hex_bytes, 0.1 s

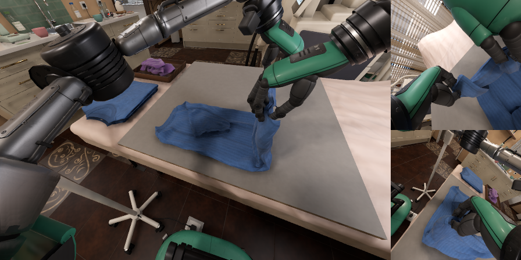R 145 201 208, 0 100 -2, -93 1 38, 4, tips 16 41 123, 21 58 125, 4 61 124, -12 56 122, -27 57 109. L 214 199 368, 8 97 22, -92 -1 38, 2, tips 15 -41 122, 20 -58 124, 4 -59 125, -12 -55 122, -28 -56 109. Base. Head 15 35. Camera 1188, -5 75 66, 100 6 0

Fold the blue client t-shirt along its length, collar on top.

7FF7D48057FC7FA80CFFF8008008008008008008008008008008008008008008008007D6800800800800FFF80080080080080080080080080080080080080080080080181E80A800800
